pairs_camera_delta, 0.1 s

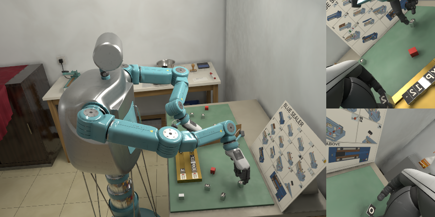R 333 298 1168, 10 87 48, 34 43 -84, 22, tips 15 21 124, 15 73 125, 7 43 74. L 149 178 1354, -4 87 48, -100 -4 -2, 8, tips 15 -30 124, 15 -61 125, 7 -45 63. Base. Camera 912, -10 -87 -48

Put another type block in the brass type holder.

R: position x=+0 y=+0 z=+0 rotation rx=+0.0 ry=+0.0 rz=-0.1 grip=+1 thumb thumb_x=+0 thumb_y=+0 thumb_z=+0 index index_x=+0 index_y=+0 index_z=+0 middle middle_x=+0 middle_y=+1 middle_z=+0 | L: position x=-6 y=+19 z=+0 rotation rx=-0.1 ry=+0.0 rz=+0.0 grip=-8 thumb thumb_x=+2 thumb_y=-18 thumb_z=-6 index index_x=+3 index_y=+18 index_z=-7 middle middle_x=+0 middle_y=+0 middle_z=+0 | base forward=+0 left=+0 turn_left=+0.0
